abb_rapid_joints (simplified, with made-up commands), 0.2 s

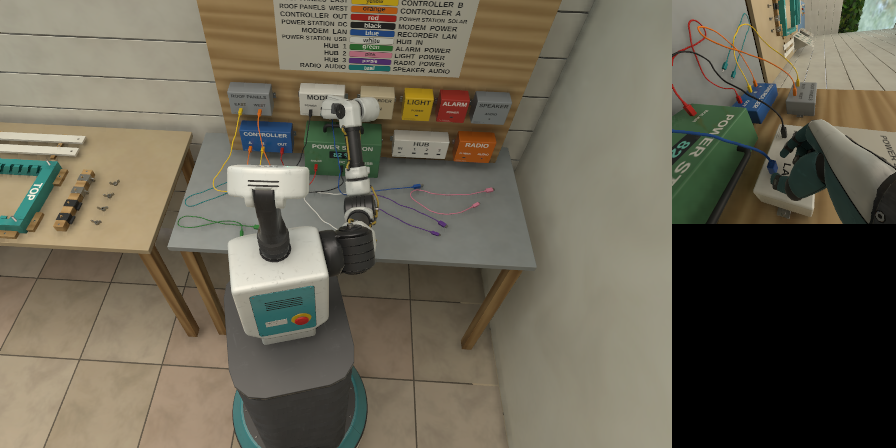R joints 49 16 89 42 -82 -80, 684 -275 1117, 72 -19 -67, 28 96 4, 14, tips 15 26 125, 15 68 126, 6 43 73, -10 41 65, -22 39 58. Torso joints 373. Base. Camera -564 -7 2168, 59 -14 -80, -21 -98 1
MoveAbsJ [49.4,16.2,88.7,41.8,-81.9,-80.3], v10, fine, tool0;
g_MoveTo 13.8;
Set_thumb [14.9,26.3,124.6];
Set_index [15.1,67.6,125.8];
Set_middle [6.2,42.6,72.5];
Set_ring [-10.3,40.8,65.2];
Set_little [-21.6,39.5,58.4];
Set_torso [372.5];
Set_base [0.0,0.0,0.0];

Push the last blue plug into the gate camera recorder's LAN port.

MoveAbsJ [44.7,19.5,102.0,41.1,-87.3,-70.1], v300, fine, tool0;
g_MoveTo 13.5;
Set_thumb [14.9,25.6,124.6];
Set_index [15.0,67.0,125.7];
Set_middle [6.1,43.7,74.0];
Set_ring [-10.3,39.8,66.0];
Set_little [-20.6,39.5,59.5];
